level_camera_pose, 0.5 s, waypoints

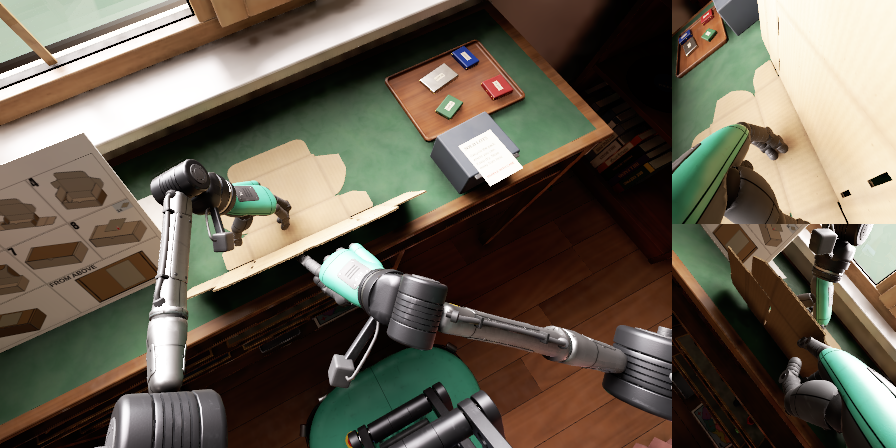R -16 596 113, 1 100 -1, -73 2 69, 0, tips 32 83 87, 24 138 103, 5 40 64, -10 37 59, -21 38 54. L -179 668 247, -16 97 -17, -84 -23 -49, 78, tips 15 0 125, 24 -93 126, 6 -93 125, -10 -40 66, -21 -39 60. Base. Camera 1476, -4 93 36, 100 5 0
R496649278501600499427502569000t500500500i500500500m500500500r500500500l500500500 L455667312484597483416477451078t500500500i500500500m500500500r500500500l500500500 B500500500

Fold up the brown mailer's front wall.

R502660266497600503427495569000i502505494m500499500 L458661310486598484416480450088m499482500r500500499
